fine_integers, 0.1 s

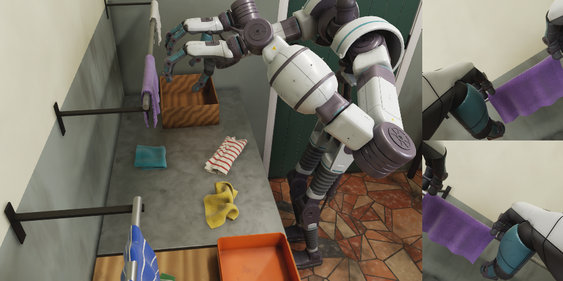R 656 184 1399, 53 0 -85, 85 0 53, 64, tips 22 16 153, 30 100 155, 6 100 155. L 659 380 1405, 52 0 -86, -86 -2 -52, 64, tips 22 -15 153, 30 -100 154, 6 -100 154. Base. Camera 666 1351 1913, -7 -79 -60, -100 10 -1
65637,18424,139877,19068,19029,5403,6395,2151,1558,15316,2988,10005,15496,572,9981,15475,65860,37954,140488,-19321,19006,-5331,6445,2151,-1514,15325,3016,-9991,15441,611,-10007,15405,0,0,0

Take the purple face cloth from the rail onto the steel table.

66913,18400,142861,19186,19138,5272,6373,2130,1516,15313,2992,10012,15495,576,9986,15470,67136,37931,143272,-19418,19111,-5162,6427,2166,-1545,15324,3031,-10058,15413,631,-10029,15384,18,-3,-2
